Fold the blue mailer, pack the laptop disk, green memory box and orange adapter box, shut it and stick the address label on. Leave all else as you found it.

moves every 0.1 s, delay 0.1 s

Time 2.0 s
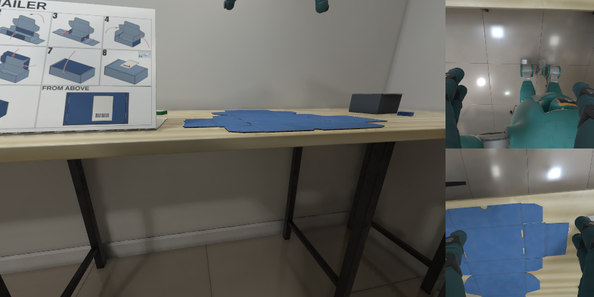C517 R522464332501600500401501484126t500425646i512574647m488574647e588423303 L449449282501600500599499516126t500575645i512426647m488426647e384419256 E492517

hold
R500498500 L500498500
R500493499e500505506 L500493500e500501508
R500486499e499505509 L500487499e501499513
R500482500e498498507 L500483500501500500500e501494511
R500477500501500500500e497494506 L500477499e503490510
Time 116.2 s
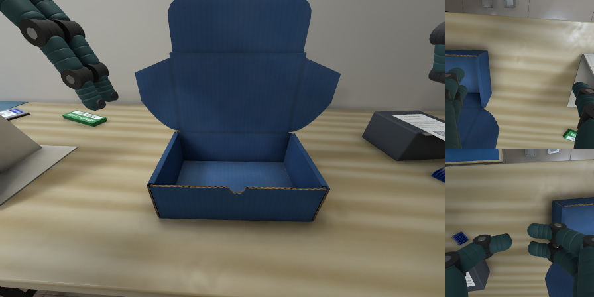C535 R560512289500600500400500505022t500480633i512519635m488519635e626449255 L451512295500600500400500505126t500575646i512426647m488427647e385440263 E500534

Rt500455509i500546509m500546509
Rt500466501
Rt500481497i500520498m500519498
Ri500510498m500510498
hold
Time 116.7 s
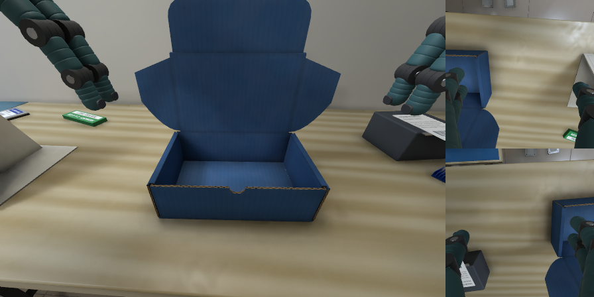C535 R560512289500600500400500505126t500426646i512572647m488571647e626449255 L451512295500600500400500505126t500575645i512426647m488427647e385440263 E500534

hold
hold
R503500500t500505500i500496500m500495500 L498491503500493500500t500495500i500504500m500504500
R506500500t500513500i500488500m500487500 L497482505500486500500t500488500i500512500m500512500
R509500500t500512500i500488500m500488500 L497479506500483500500t500488500
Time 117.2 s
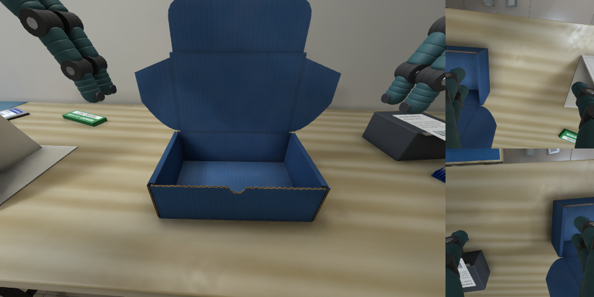C535 R561512289500600500400500505125t500428646i512571647m488571647e626449255 L451510296500600500400500498126t500572646i512429647m488429647e385440263 E500534

R510500500t500510500i500489500m500489500 L497479507499482500500t500490499i500510499m500510499
R512500500500499500500t500507500i500489500m500490500 L496479508499482501500t500493500i500510500m500511500
R513500500t500505500i500496500m500495500 L496479508500482501500t500494500i500509500m500504500
R515500500500499500500t500505500i500496500m500495500 L495481509500482500500t500495500i500504500m500505500
R516500500t500498500i500497500m500497500 L494483510500482500500t500500501i500499500m500501500e501491496
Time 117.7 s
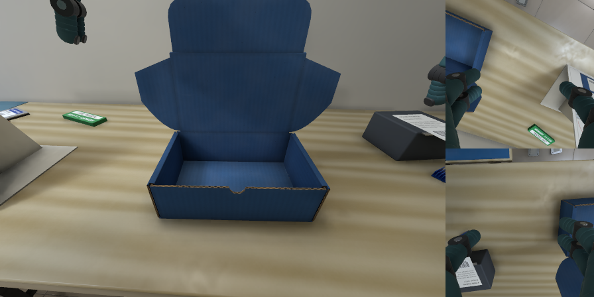C535 R567512289500600500400500504095t500443646i512555647m488555647e629448250 L449498300500600500407500464095t500557646i512446647m488445647e385435261 E500534

R518500500500499500500t500511501i500486500m500486500 L492486511500482500500t500495501i500507500m500510500
R519500500t500502500i500498500m500499500 L491487513500482500500t500500499i500502500m500502500
R519501500500499500500t500509500i500494500m500494500 L489490514500482500500t500494500i500504500m500504500
R518500501t500498499i500505500m500505500 L488491515500482501500t500482499i500513500m500512500
R517500500500499499500m500504500 L487492517500482501500t500499500i500498500m500498500
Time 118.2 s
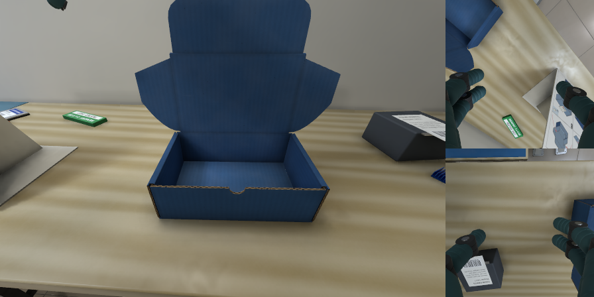C535 R578512289499600500400499502080t500450646i512548647m488548647e633447240 L443491308500600500427500431079t500549646i512452647m488453647e385432260 E500534

R515500500 L487494518500482500500
R514500500 L485495519500482500500
R512500500500499500500 L484496518500482500500
R511500500 L485496518500482500500t500502500
R509500500 L485496519500482501500e504496502
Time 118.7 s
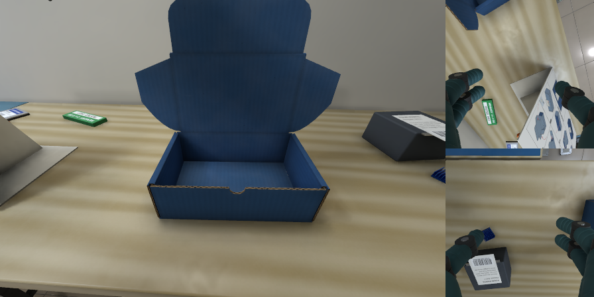C535 R585512289500600500400500500088t500447646i512552647m488552647e635446235 L435488317501600499452500412087t500552646i512448647m488449647e386433260 E500534

R507500500 L486496518501484501500
R506500500 L488496516501486500500
L492498509500491500500
hold
hold
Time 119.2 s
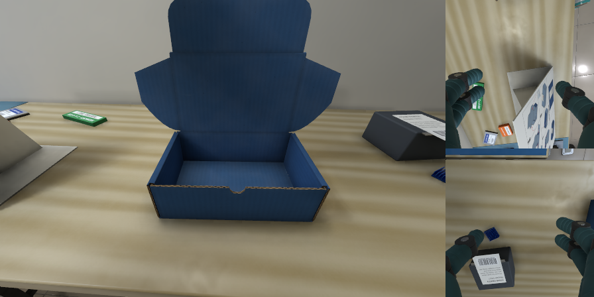C535 R588512289500600500400500500088t500447646i512552647m488552647e635445233 L429486324500600499475500403088t500553646i512448647m488448647e388432262 E500534

hold
B500501499
B500504497
B501508494
B501511491
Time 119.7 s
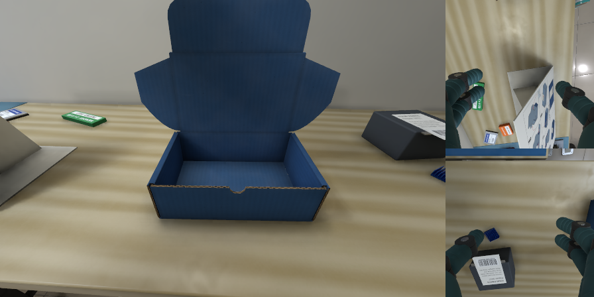C535 R588512289500600500400500500088t500447646i512552647m488552647e635445233 L429486324500600500474500403088t500553646i512448647m488448647e388432262 E500534

B502515488
R500500500 B502519485
B502522482
B503525479
B503529477
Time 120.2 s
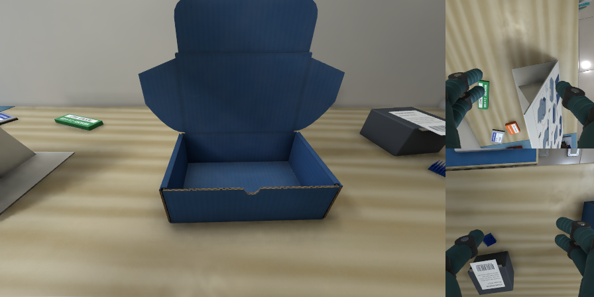C535 R588512289500600500400500500088t500447646i512552647m488552647e635445233 L429486324500600500474500403088t500553646i512448647m488448647e387432262 E500534

B504531475
B504533474
B504535472
B504536471
B505537470
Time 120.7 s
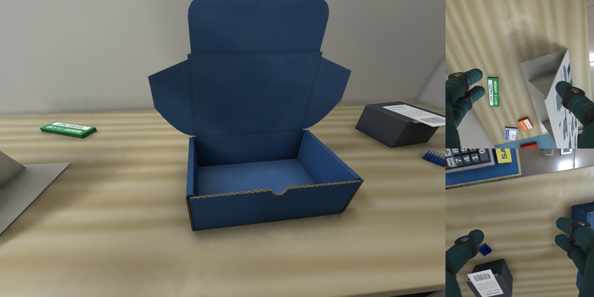C535 R588512289500600500400500500088t500447646i512552647m488552647e637445234 L429486324500600500474500403088t500553646i512448647m488448647e389432261 E500534

B505537470
B504538470
B504538470
B504536471
B505535471
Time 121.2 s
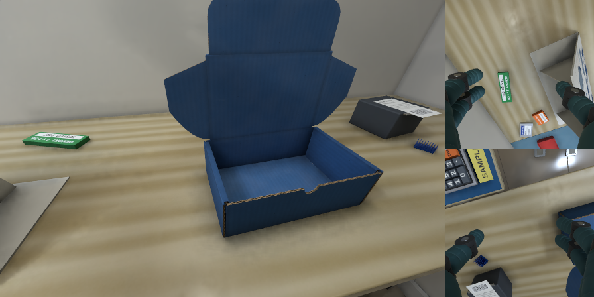C535 R588512289500600500400500500088t500447646i512552647m488552647e635445233 L429486324500600500474500403088t500553646i512448647m488448647e388432262 E500534

B504534472
B504532474
B503530476
B503526479
B503524481
